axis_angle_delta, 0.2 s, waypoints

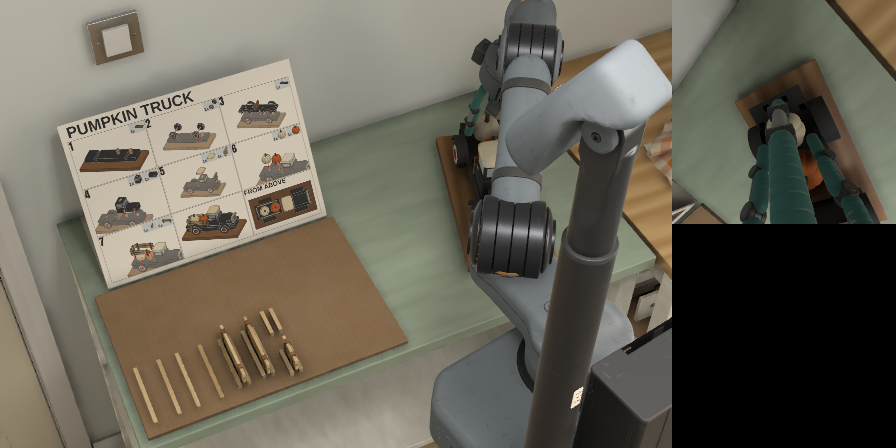R 647 -341 101, 26 0 -97, -21 -98 -6, 59. Base. Camera -516 731 1519, 58 -36 -73, -55 -83 -2

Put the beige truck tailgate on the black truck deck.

position: -0.2 0.0 0.9
base: 0.0 0.0 0.0
